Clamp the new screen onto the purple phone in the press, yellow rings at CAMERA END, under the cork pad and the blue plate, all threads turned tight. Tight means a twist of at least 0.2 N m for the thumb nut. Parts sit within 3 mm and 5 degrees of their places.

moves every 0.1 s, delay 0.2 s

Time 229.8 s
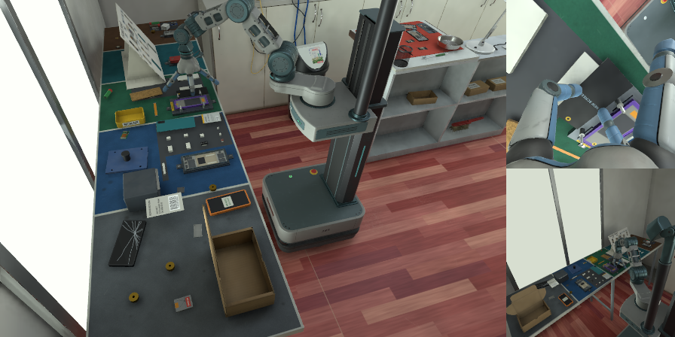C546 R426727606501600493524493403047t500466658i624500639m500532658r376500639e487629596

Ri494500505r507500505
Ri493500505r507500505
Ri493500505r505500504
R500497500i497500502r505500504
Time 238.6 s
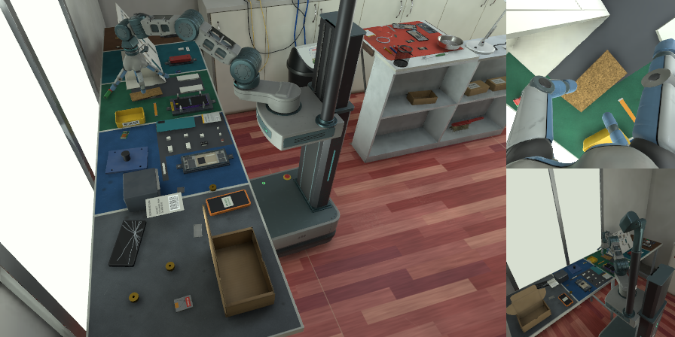C546 R369718600500600500540500409071t500455657i624500638m500545658r376500638e438641583

R498518500
R499512500
R500508500
hold
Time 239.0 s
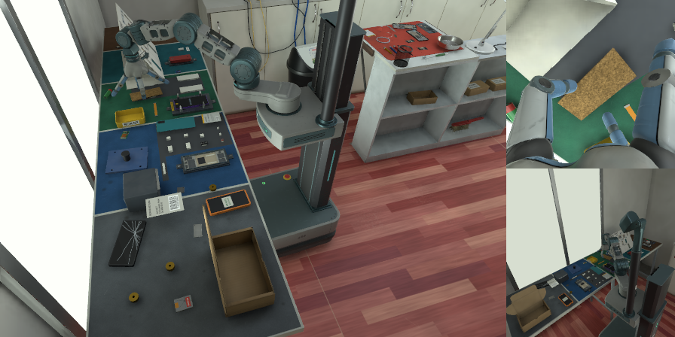C546 R368726600500600500541500409071t500455657i624500638m500545658r376500638e436645583

R500501500
hold
hold
hold
R502499501
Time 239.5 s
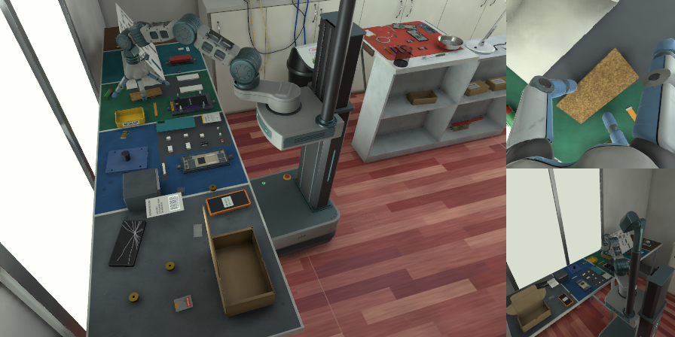C546 R368728600500600500540500409071t500455657i624500638m500545658r376500638e436645583

R504500502
hold
hold
hold
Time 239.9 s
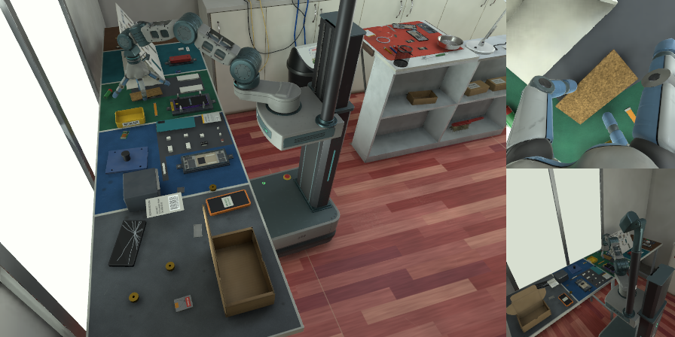C546 R369728600500600500540500409071t500455657i624500638m500545658r376500638e436644584

Rt500505500m500494500
hold
Rt500505500
Rt500505500m500494500
Rt500505500m500494500
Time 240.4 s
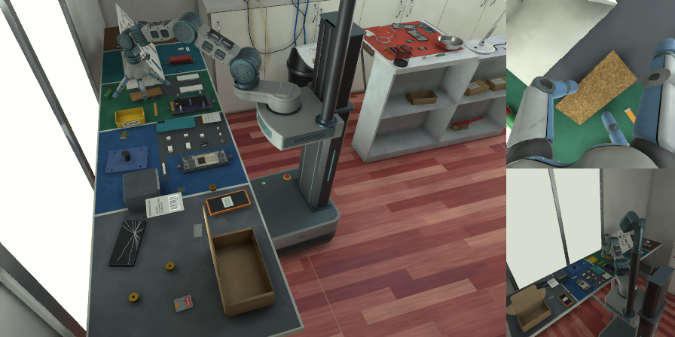C546 R369728600500600500540500409064t500458657i624500638m500542658r376500638e436644584

Rt500505500
Rt500505500m500494500
Rt500505500m500494500
Rt500505500m500494500
